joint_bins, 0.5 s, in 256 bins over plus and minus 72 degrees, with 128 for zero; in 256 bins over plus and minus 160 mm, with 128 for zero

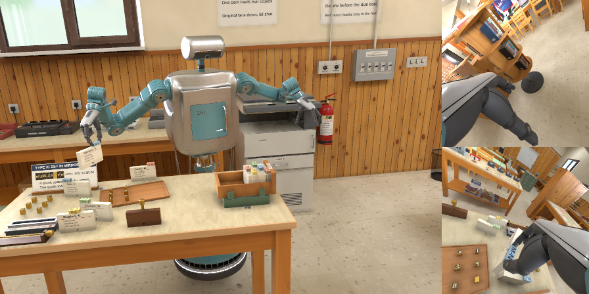R joints -29 44 77 127 59 -98 32, 251 -579 260, 13 11 -98, 69 -72 1, 20, tips 15 22 124, 16 70 125, 6 45 62. L joints -29 62 47 136 49 -90 51, 345 470 220, 0 0 -100, -85 -52 0, 96, tips 15 12 123, 21 -106 124, 4 -106 125. Torso joints 346. Base. Camera 1729 -584 631, -89 36 -30, 39 92 -5

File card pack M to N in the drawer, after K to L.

128 128 128 129 128 127 129 12 128 128 128 128 128 128 128 128 128 128 128 128 127 128 129 127 255 128 128 128 128 128 128 128 128 128 128 131 136 129
